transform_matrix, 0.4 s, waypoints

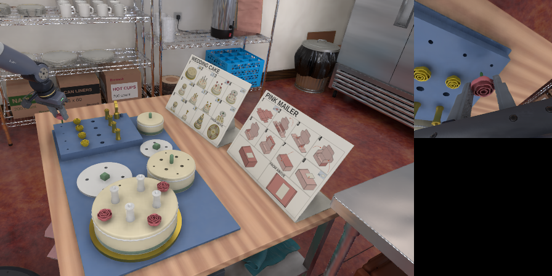R 450 373 875, 25 24 -94, -70 71 0, 35. Base. Camera 410 -829 1502, 44 72 -53, 88 -47 9
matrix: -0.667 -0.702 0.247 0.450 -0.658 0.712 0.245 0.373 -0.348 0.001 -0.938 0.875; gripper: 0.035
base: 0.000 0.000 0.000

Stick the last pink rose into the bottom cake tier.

matrix: -0.832 -0.461 0.310 0.484 -0.432 0.887 0.161 0.229 -0.349 0.000 -0.937 0.896; gripper: 0.000
